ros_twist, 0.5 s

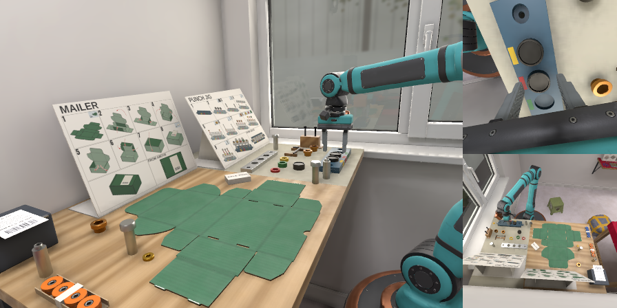R 369 -163 51, 0 0 -100, 100 -5 0, 55. Camera 228 881 331, 46 -85 -27, -89 -46 -7

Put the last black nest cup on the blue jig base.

twist: {linear: {x: 0.160, y: 0.175, z: 0.024}, angular: {x: -0.01, y: 0.00, z: 0.00}}
gripper: {position: 0.047}
